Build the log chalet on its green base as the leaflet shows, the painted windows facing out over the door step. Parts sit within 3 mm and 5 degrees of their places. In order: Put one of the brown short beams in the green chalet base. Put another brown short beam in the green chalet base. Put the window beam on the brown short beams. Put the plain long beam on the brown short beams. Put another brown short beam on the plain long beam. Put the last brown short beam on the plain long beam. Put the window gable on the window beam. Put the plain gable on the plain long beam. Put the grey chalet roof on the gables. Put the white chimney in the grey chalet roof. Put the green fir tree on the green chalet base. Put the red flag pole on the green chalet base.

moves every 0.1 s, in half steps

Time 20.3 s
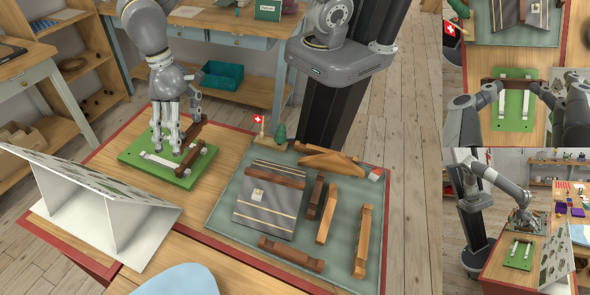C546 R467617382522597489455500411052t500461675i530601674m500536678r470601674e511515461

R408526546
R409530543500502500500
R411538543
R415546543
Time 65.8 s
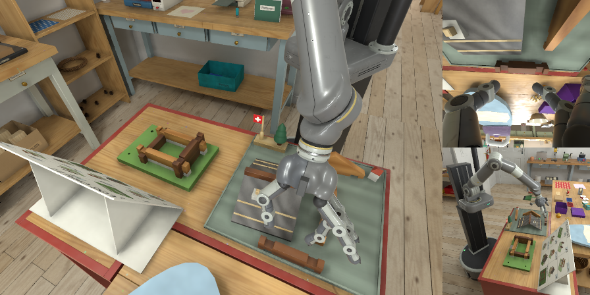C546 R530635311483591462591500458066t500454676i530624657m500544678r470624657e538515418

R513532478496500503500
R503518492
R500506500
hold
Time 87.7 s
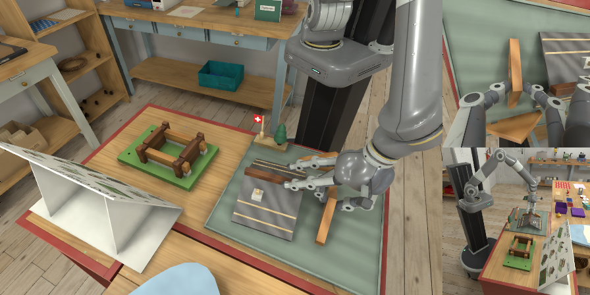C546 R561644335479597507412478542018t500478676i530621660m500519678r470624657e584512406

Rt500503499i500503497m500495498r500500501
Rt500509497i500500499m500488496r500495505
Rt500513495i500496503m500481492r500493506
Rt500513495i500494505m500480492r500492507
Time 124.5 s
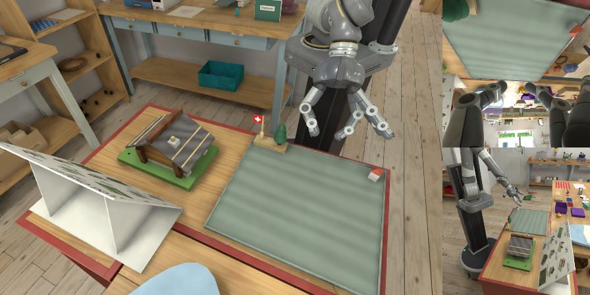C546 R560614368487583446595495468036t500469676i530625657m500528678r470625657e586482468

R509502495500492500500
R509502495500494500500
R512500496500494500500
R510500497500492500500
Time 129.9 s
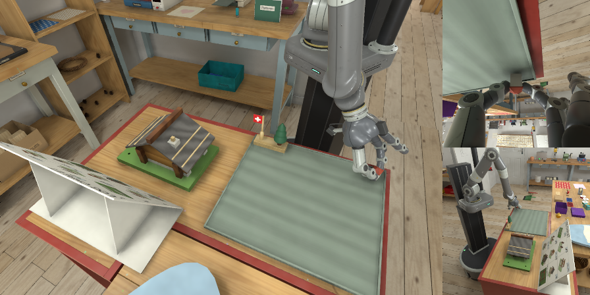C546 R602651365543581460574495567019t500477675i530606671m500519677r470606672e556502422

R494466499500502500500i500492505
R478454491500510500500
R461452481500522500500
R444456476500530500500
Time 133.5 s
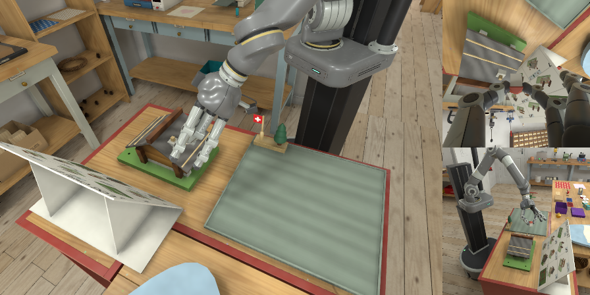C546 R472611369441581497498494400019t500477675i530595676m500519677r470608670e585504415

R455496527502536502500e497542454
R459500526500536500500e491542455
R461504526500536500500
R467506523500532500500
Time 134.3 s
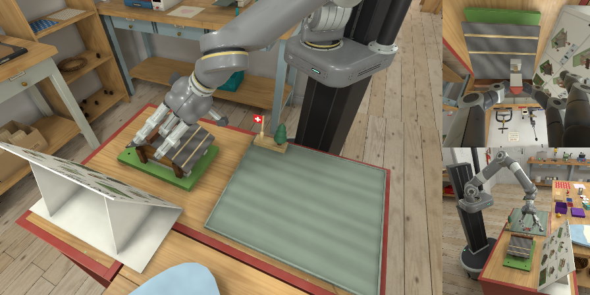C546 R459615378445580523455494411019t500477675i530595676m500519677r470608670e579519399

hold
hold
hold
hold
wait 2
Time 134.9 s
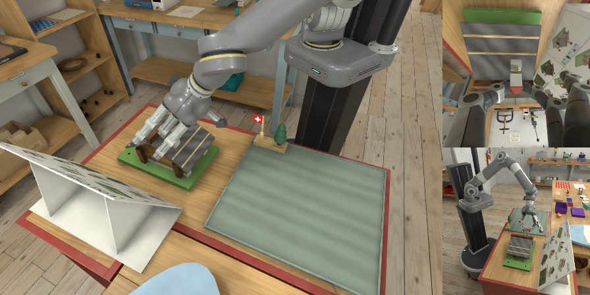C546 R458615379445581523454494411019t500477675i530595676m500519677r470608670e579520399

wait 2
R500506500502500500500
R500514498
R498514498
R498510500
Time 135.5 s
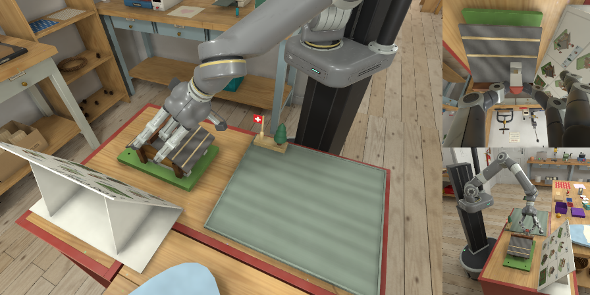C546 R458617378446580524454495411019t500477675i530595676m500519677r470608670e578521398

R500508500
R500508500
R500510500
R500510502
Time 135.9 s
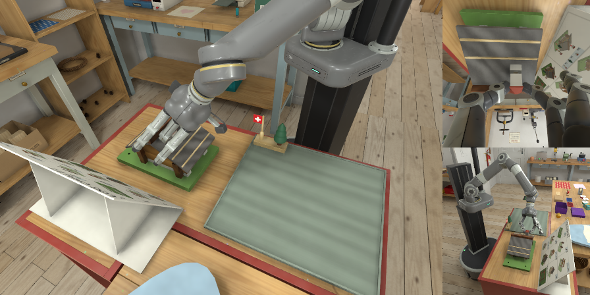C546 R458619378446580524454495411019t500477675i530595676m500519677r470608670e578522398

R500508500
R500508500
hold
hold
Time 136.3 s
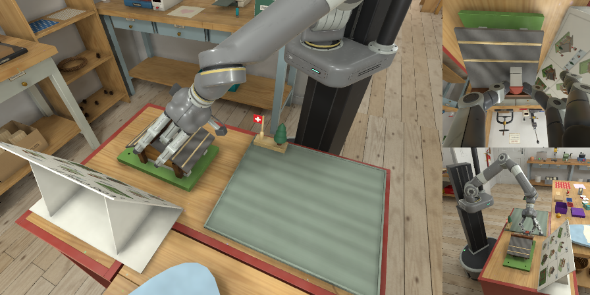C546 R458621378445580524454495411019t500477675i530595676m500519677r470608670e578523397

hold
Rt500506499m500492498
Rt500501500m500499500
Rt500498500m500501500
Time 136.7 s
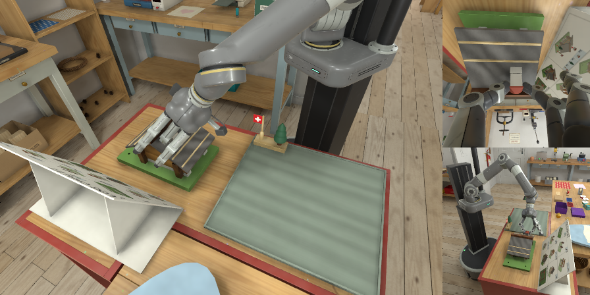C546 R458621378446580524454495411020t500477676i530595676m500520678r470608670e578523397

Rt500497500m500502500
Rt500496499m500503499
hold
Rt500499500i500507497m500503500r500504497
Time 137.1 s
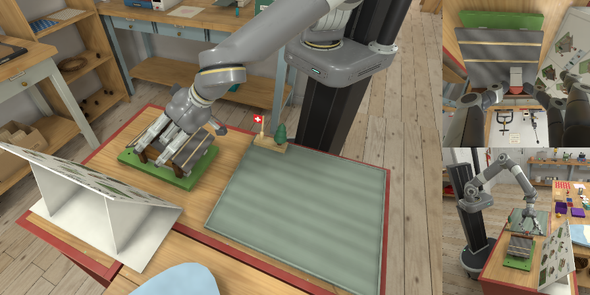C546 R458621378446580524454495411026t500473675i530595676m500523677r470608670e578523397

Rt500499501i500518490m500503501r500508494
R500492500t500499501i500520488r500512490
R500474500i500518488r500510492
R502470502t500499500i500513491m500501500r500509493
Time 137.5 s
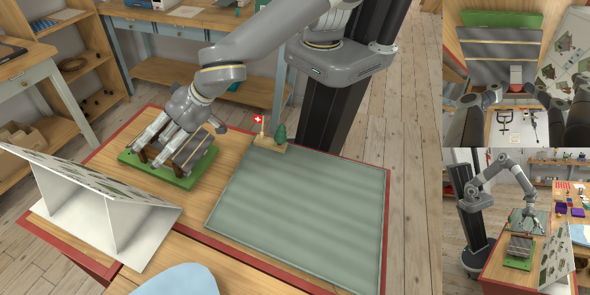C546 R458619378446580524454495411030t500472676i530615665m500525678r470619662e578521398

R500484502i500509493
Ri500505496r500503497
hold
Rr500501499
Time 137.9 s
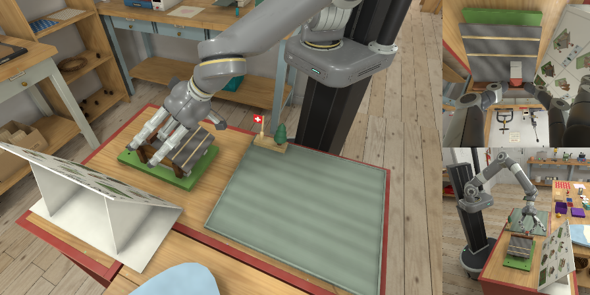C546 R458617378446580524454495411031t500471676i530624657m500526678r470624658e578521399

R513486504497500496500t500492500m500509500
R530464510494498489500t500489500m500511500
R553452519489498479500
R574462526486500472500
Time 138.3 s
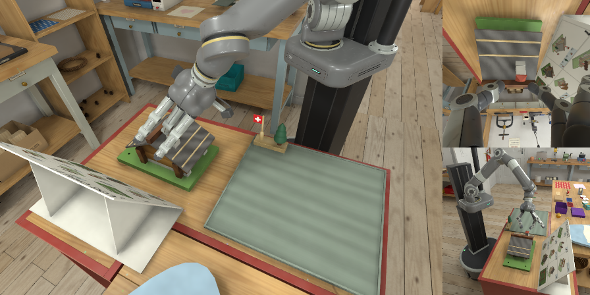C546 R465610380452586519455495411049t500463676i530624657m500536678r470625657e579511407

R585478528485500468500t500498500e502428581
R589488528483500466500e497438579
R593498527483502464500
R593504527483500464500
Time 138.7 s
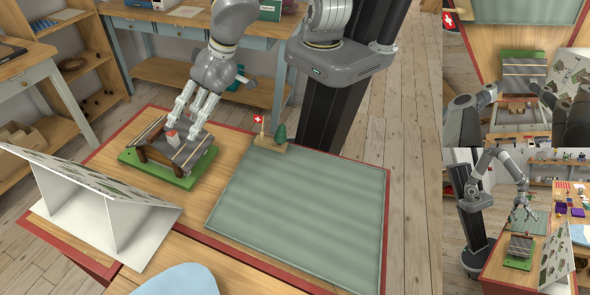C546 R485608386474596508454494412053t500461676i530624657m500537678r470625657e579497425

R593510525483500466500
R595516525483500466500
R595522525485500464500
R595528525483500464500
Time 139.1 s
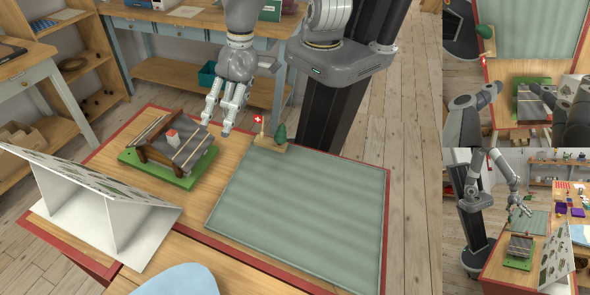C546 R506611391498600495453494412053t500461676i530624657m500537678r470625657e576489440

R593536525483500466500
R591544525483500466500e486496516
R586554524483500466500e485504494
R580564521484500470500i500500499e476510477
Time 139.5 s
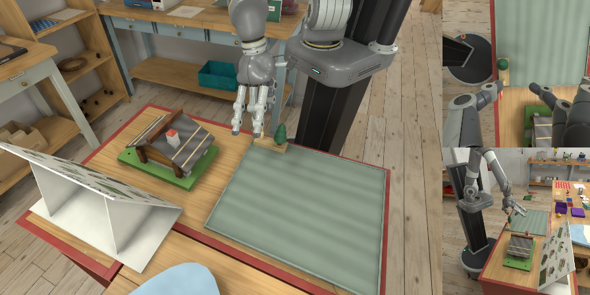C546 R526620396522596482452495412053t500461676i530624657m500537678r470625657e573487445

R565570519486500476500
R547572515491500481500i500501499
R528566510494500487500i500503497
R513554506i500503497
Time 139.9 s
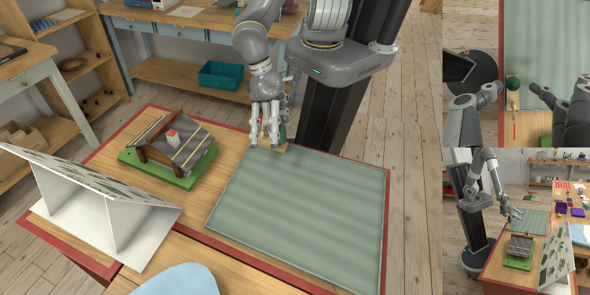C546 R537635398535590475452495412053t500461676i530621660m500537678r470625657e567492435

R507534505i500505496
R502514502
hold
hold
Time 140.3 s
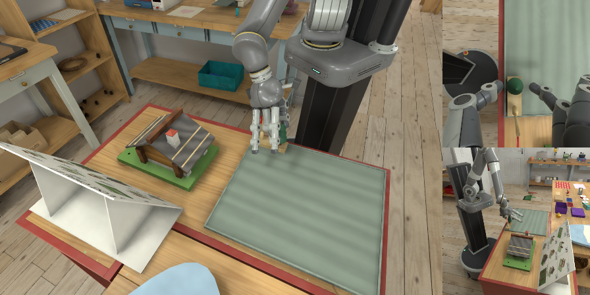C546 R538640399536590475452495413053t500461676i530623658m500537678r470625657e564494432

Ri500502498
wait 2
R500518502
R500536502
R500538500e485524466
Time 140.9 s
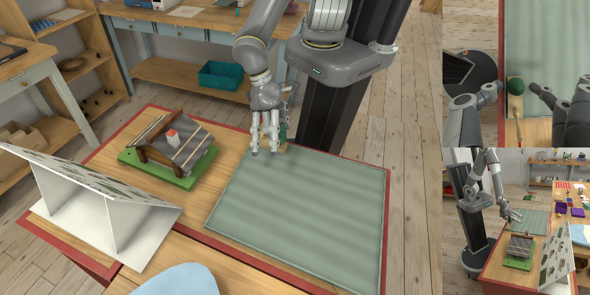C546 R538644399536590475452495413053t500461676i530623659m500537678r470625657e562496429

R500530500i500503497e490520471
R500516502
hold
R500500500
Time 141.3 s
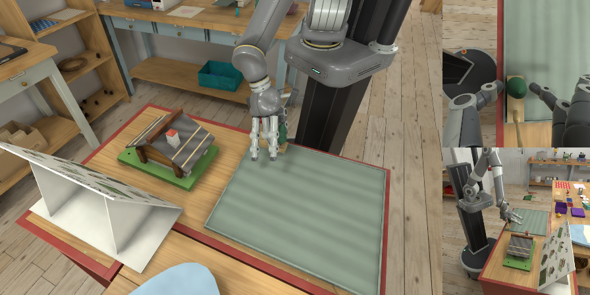C546 R538648399536590475452495413053t500461676i530622659m500537678r470625657e561499425

hold
Rt500504500i500502498m500496500
Rt500511500m500489500
Rt500503499i500502498m500495499r500499501
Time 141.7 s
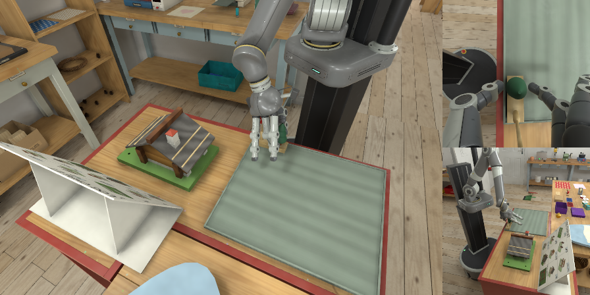C546 R538648399536590475452495413045t500465676i530622660m500533678r470625657e561499425

Rt500502500i500503497m500498500r500501500
Rt500502500m500497500
Rt500507499i500501499m500490498r500497502
Rt500511497i500497502m500484495r500493506
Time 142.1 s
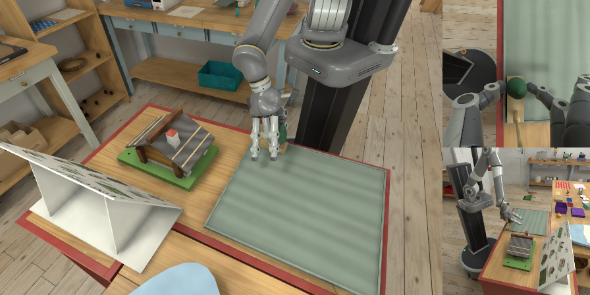C546 R538648399536590475452495413038t500468676i530621661m500529678r470623658e561499425

Rt500512497i500494505m500482495r500491507
Rt500512497i500493505r500493506
Ri500495504m500483495r500495504
Ri500496503r500497502
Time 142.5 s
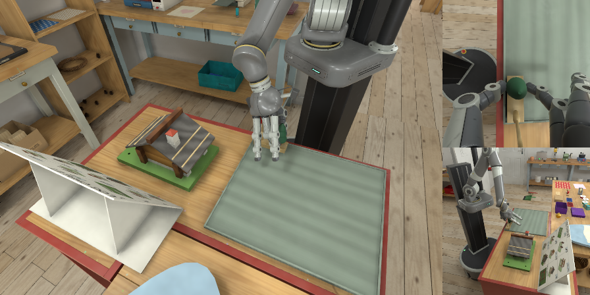C546 R538648399536590475452495413036t500469675i530612668m500528678r470611668e561499425

Ri500494504
Ri500497502r500498501
R500496500
R500482500i500499501
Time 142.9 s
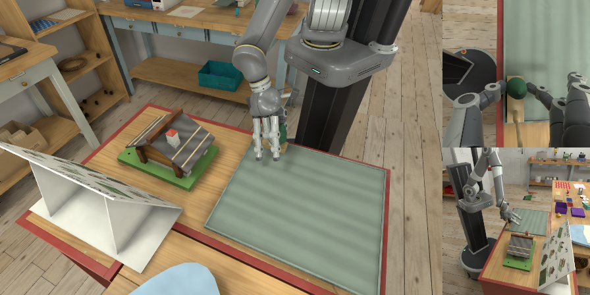C546 R538647399536590475452495413036t500469675i530607671m500528678r470604673e561499425

R498466500
R496446503
R492430501i500501499
R482418503500502498500
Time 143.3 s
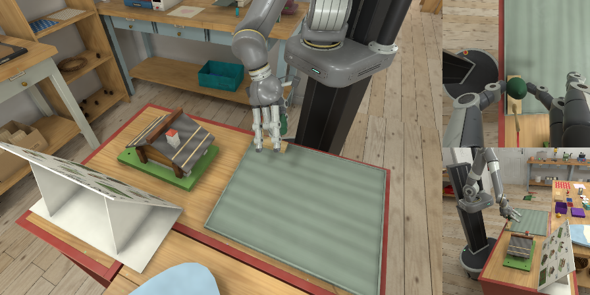C546 R537636399535590475451494413036t500469675i530606671m500528678r470603673e566492435

R469412507i500501499
R455412511500504498500i500497502
R441418511502504500500e508486541
R429430512502506500500e498496516
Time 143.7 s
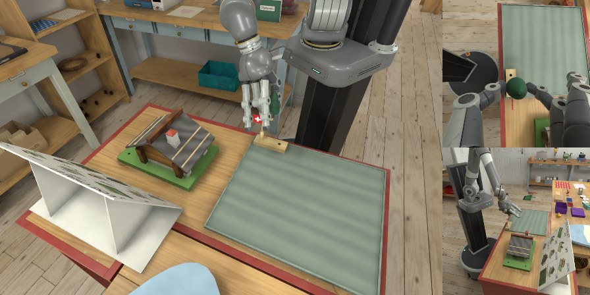C546 R528617401535590473449494414036t500469675i530605672m500528678r470603673e569487448

R419442514502506498500
R410454519500506498500i500501499
R406464520500506500500
R402474520500508500500i500500499
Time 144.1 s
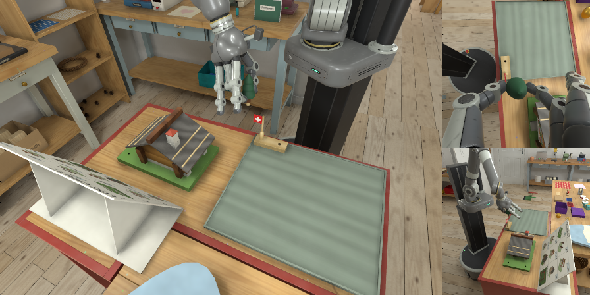C546 R509606405534590472445494417036t500469675i530605672m500528678r470603673e564488446

R402482518500508500500i500497501
R400492521500508500500i500495502
R400498521500508500500i500494503
R400504521500510500500i500494503e434542463
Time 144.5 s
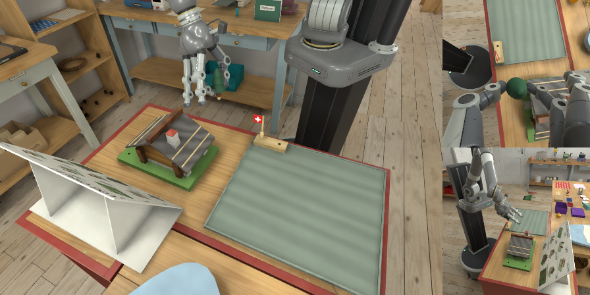C546 R487604409532590470440495420036t500469675i530600674m500528678r470603673e551495439

R400508521500510502500i500494502
R400514521500508502500
R402520520500508500500
R404526520500508500500
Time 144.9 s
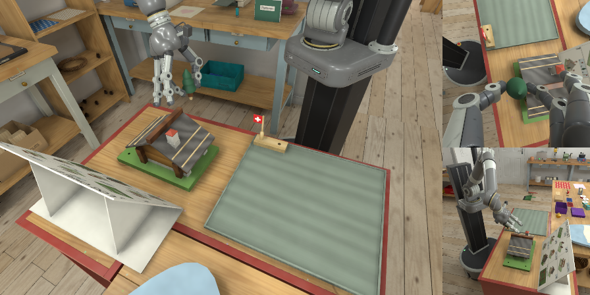C546 R465607414531590469435496424036t500469675i530594676m500528678r470603673e534506434

R406530520498508502500
R408536519498510502500e429562500
R408542519498510502500e430568502
R412550517500508502500
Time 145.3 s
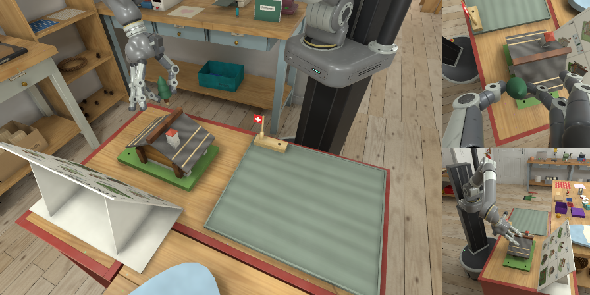C546 R444614418529590466430496428036t500469675i530594676m500528678r470603673e517520434

R417558516500506502500
R427568515499506504500
R439576513499506504500
R461576508
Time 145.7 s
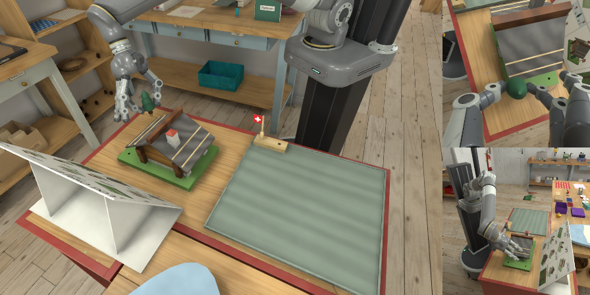C546 R428629422528590466428496431036t500469675i530594676m500528678r470603673e503537438

R480572503498504502500
R494558499e491532491
R498540500
R500520498
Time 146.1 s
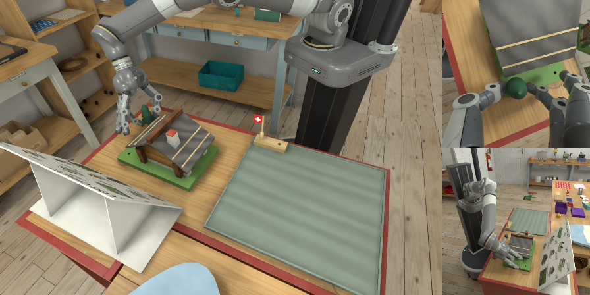C546 R425642422527590465427495432036t500469675i530594676m500528678r470603673e499546438

R500506500500500502500
hold
hold
hold
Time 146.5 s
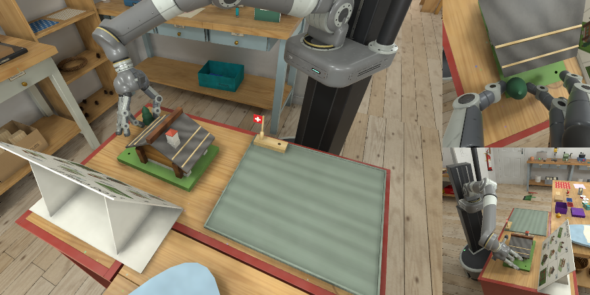C546 R425643422526590465427495432036t500469675i530594676m500528678r470603673e499546438

hold
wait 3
R500506500
R500512498
R500514498
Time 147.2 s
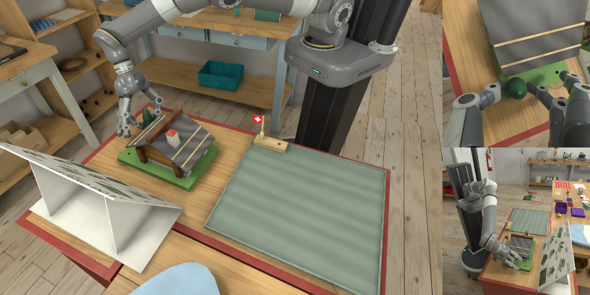C546 R425645422526590465427495432036t500469675i530594676m500528678r470603673e499547438

R500510500
R500508502
R500508502
R500510500
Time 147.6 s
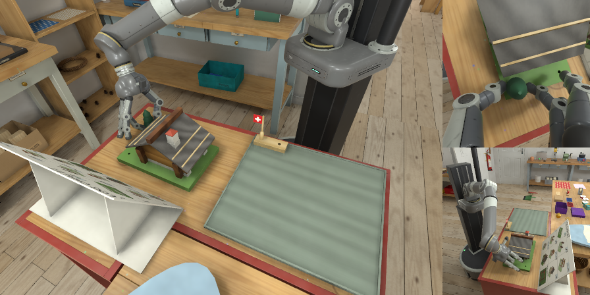C546 R425647422526590465427495432036t500469675i530594676m500528678r470603673e499548438

R500510500
R500510500
R500508500
hold
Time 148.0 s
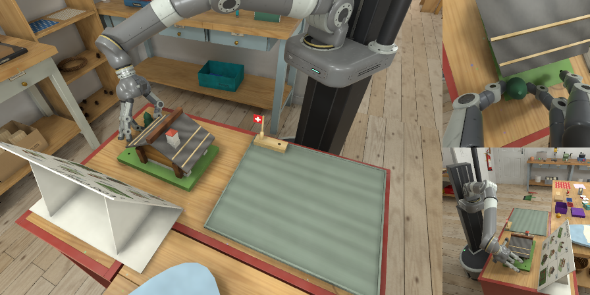C546 R425649422526590465427495432036t500469675i530594676m500528678r470603673e498549438

hold
R500502500t500508498m500487496r500504498
Rt500503499m500495499r500501499
Rt500499500m500501500r500499500
Rt500498500m500502500r500499501
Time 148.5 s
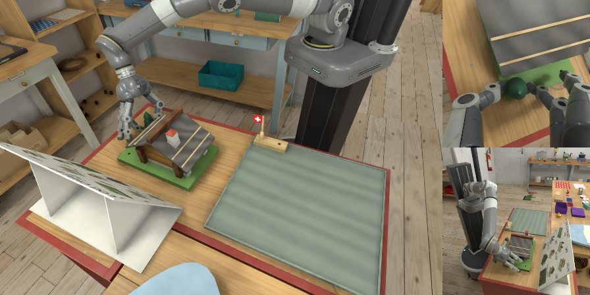C546 R425649422526590465427495432038t500468675i530594676m500529678r470603673e498549438

Rt500497500m500503500r500496502
Rt500496500m500504500
Rt500495500i500513493m500504500r500511493
Rt500497500i500522488r500516490
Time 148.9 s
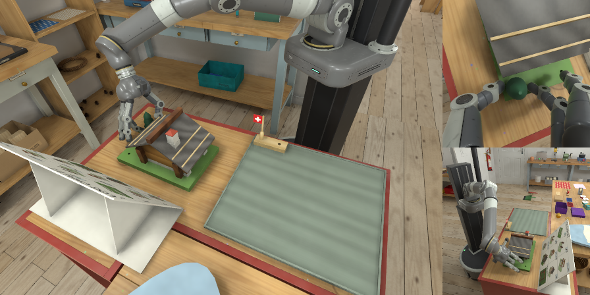C546 R425649422526590465427495432046t500464675i530597675m500534678r470603673e498549438

Rm500502500r500518487
Ri500513492r500512491
R500496500i500510492r500509492
R502482500i500509493r500505496
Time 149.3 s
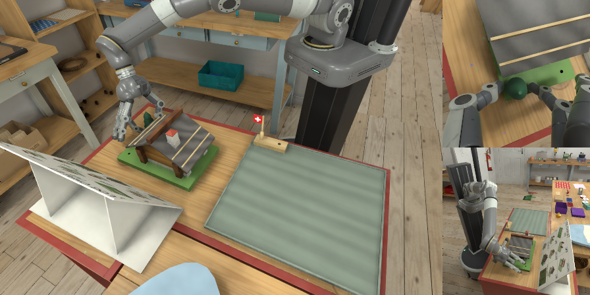C546 R425649422526590465427495432049t500463675i530618662m500535678r470620661e498549438

R504466499r500504496
R510446499
R518430497502500500500
R535420493502502502500e544432480
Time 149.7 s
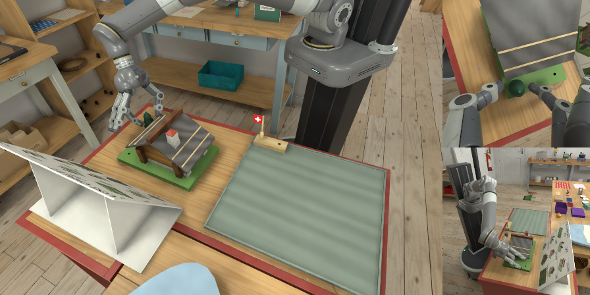C546 R427638422526590465427495432049t500463675i530625657m500535678r470624657e502541438

R549424491502502502500e555426474
R537452493
hold
R498502500502500498500
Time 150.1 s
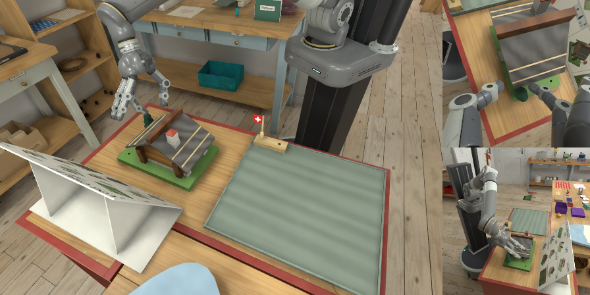C546 R435627420524591466426494433049t500463675i530625657m500535678r470624657e510530434

hold
hold
hold
hold
